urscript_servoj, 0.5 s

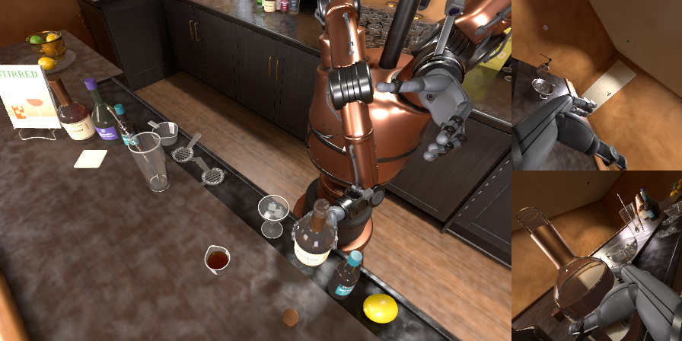R joints -35 109 5 73 47 -93 66, 491 154 67, 90 43 -10, 43 -90 -2, 81, tips 12 -6 104, 17 95 101, 1 92 104, -12 93 101. L joints -2 9 0 139 23 -63 68, 518 234 501, 95 -31 5, -31 -94 16, 81, tips 13 10 103, 18 -89 104, 3 -89 105, -11 -90 102. Torso joints 431. Camera 854 306 708, -48 -48 -73, -70 71 0
servoj([-0.6162, 1.9094, 0.0787, 1.2673, 0.8118, -1.6287, 1.1560]) # right
rq_move(0) # right
set_thumb([0.012, -0.006, 0.104]) # right
set_index([0.017, 0.095, 0.101]) # right
set_middle([0.001, 0.092, 0.104]) # right
set_ring([-0.012, 0.093, 0.101]) # right
servoj([-0.0418, 0.1634, -0.0043, 2.4197, 0.4041, -1.1067, 1.1908]) # left
rq_move(0) # left
set_thumb([0.013, 0.010, 0.103]) # left
set_index([0.018, -0.089, 0.104]) # left
set_middle([0.003, -0.089, 0.105]) # left
set_ring([-0.011, -0.090, 0.102]) # left
set_torso([0.431])

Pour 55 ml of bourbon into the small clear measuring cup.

servoj([-0.6146, 1.9165, 0.0737, 1.2632, 0.8037, -1.6234, 1.1598]) # right
rq_move(30) # right
set_thumb([0.015, 0.027, 0.105]) # right
set_index([0.017, 0.076, 0.106]) # right
set_middle([0.003, 0.077, 0.105]) # right
set_ring([-0.011, 0.087, 0.102]) # right
servoj([-0.0413, 0.1642, -0.0047, 2.4194, 0.4030, -1.1069, 1.1917]) # left
